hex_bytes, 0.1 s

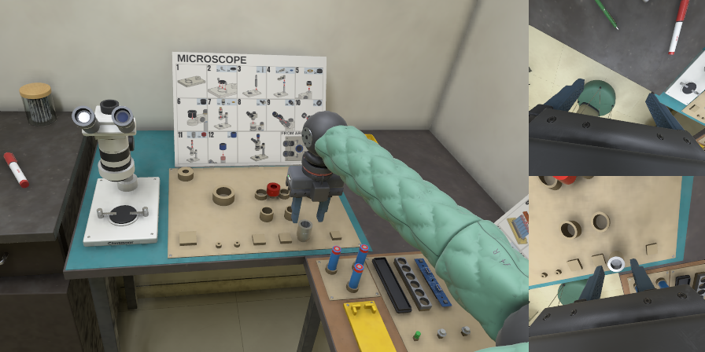R 152 611 702, 0 100 0, 98 0 17, 47. L -579 425 594, 0 100 0, 90 0 44, 110. Camera 680, 6 59 81, 100 -10 0

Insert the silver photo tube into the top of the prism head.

7FF7F582C8008008009368007FF800800800800000
